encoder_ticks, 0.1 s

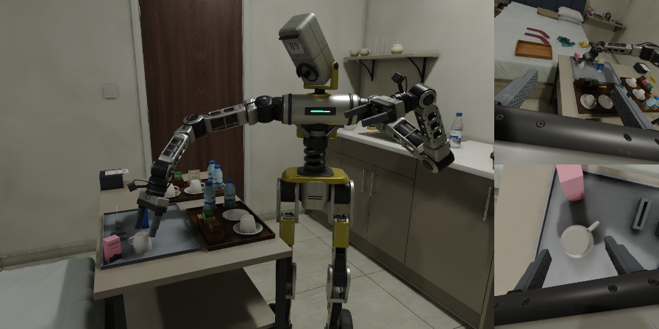R joints 55 71 -75 67 -108 48 37, 481 -590 72, 34 -23 -91, -56 -83 0, 80. L joints 48 37 -15 117 -81 73 -13, 426 84 446, 24 -93 -29, -96 -27 7, 110. Torso joints 476. Base. Camera 1488 -104 587, -96 -13 -26, -13 99 -1
2670,2859,1195,2809,819,2596,2469,80,2593,2473,1881,3380,1127,2881,1902,110,476,0,0,2048

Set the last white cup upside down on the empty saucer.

2653,2816,1194,2740,830,2565,2442,80,2592,2473,1882,3380,1127,2881,1902,110,476,0,0,2048
